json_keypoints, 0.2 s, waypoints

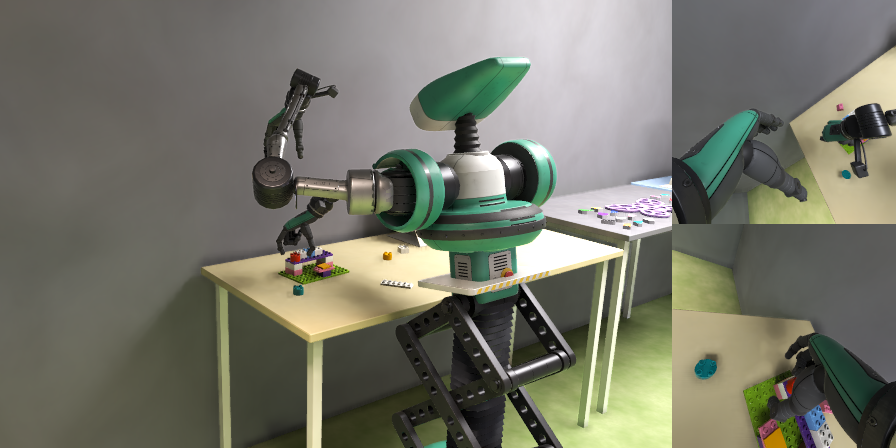R 560 197 842, 0 0 -100, 66 75 0, 44, tips 14 7 120, 15 88 121, 6 43 74, -10 40 66, -22 39 59. L 488 263 1165, 0 0 -100, -100 0 0, 96, tips 15 12 123, 21 -106 124, 4 -106 125, -13 -107 122, -28 -104 102. Base. Camera -1095 1210 1428, 79 -56 -25, -57 -82 2
{"right": {"points": [559.9, 196.7, 961.7, 538.8, 172.9, 841.6, 581.0, 220.7, 841.7], "thumb": [14.5, 6.6, 120.0], "index": [15.0, 87.5, 120.7], "middle": [6.4, 43.2, 74.4], "ring": [-9.8, 40.3, 66.3], "little": [-21.6, 39.3, 59.4]}, "left": {"points": [488.6, 262.4, 1284.5, 430.4, 262.8, 1164.6, 546.4, 262.7, 1164.4], "thumb": [15.1, 12.0, 123.1], "index": [21.1, -105.7, 124.2], "middle": [4.0, -106.2, 125.3], "ring": [-12.5, -106.9, 121.5], "little": [-28.1, -104.4, 102.2]}, "base": [0.0, 0.0, 0.000]}

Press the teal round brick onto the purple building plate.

{"right": {"points": [523.7, 216.2, 953.3, 506.6, 189.3, 833.2, 540.8, 243.3, 833.3], "thumb": [14.3, 6.8, 119.9], "index": [14.6, 88.0, 121.4], "middle": [6.4, 43.2, 74.5], "ring": [-9.8, 40.3, 66.6], "little": [-21.3, 39.0, 58.9]}, "left": {"points": [488.7, 262.3, 1284.2, 430.5, 262.8, 1164.4, 546.5, 262.6, 1164.1]}, "base": [0.1, 0.0, 0.000]}
